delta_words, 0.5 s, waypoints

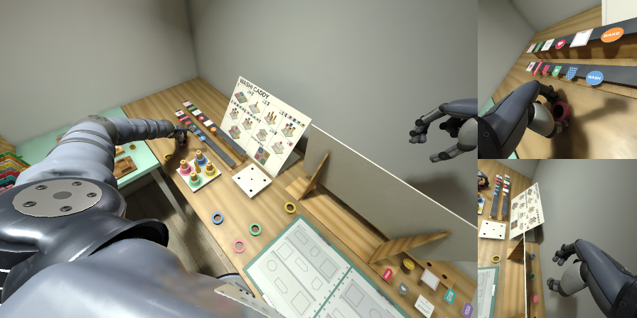R 388 286 254, 1 100 0, -8 0 100, 35, tips 15 22 124, 24 72 125, 7 71 125, -10 40 66, -22 39 60. L -287 709 662, 0 100 0, 5 0 -100, 38, tips 15 -20 125, 24 -72 125, 6 -73 125, -10 -40 64, -21 -39 58. Base. Head 30 52. Camera 728, 0 79 61, 100 0 0

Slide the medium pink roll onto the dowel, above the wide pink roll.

R right 0 close 1t500500500i500500500r500500500l500501500 L right 2 up 34 near 7 close 16t501488498i500505499m500506499r500500495l501500496 B500500500 E499500
